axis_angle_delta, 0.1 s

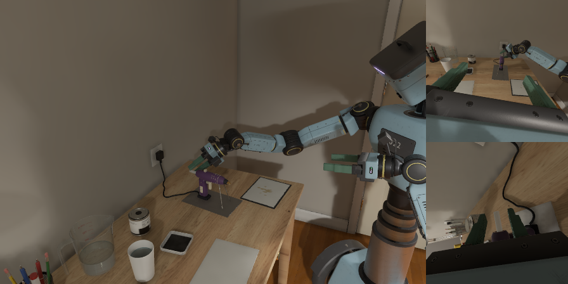R 740 -371 116, 83 -7 -55, -53 -41 -74, 42. L 431 68 301, 66 -74 -13, -75 -63 -18, 110. Camera 1012 715 722, -29 -87 -40, -95 32 -3

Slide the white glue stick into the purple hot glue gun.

right position: -0.2 -0.2 0.3; rotation: -0.52 0.27 0.81 0.1
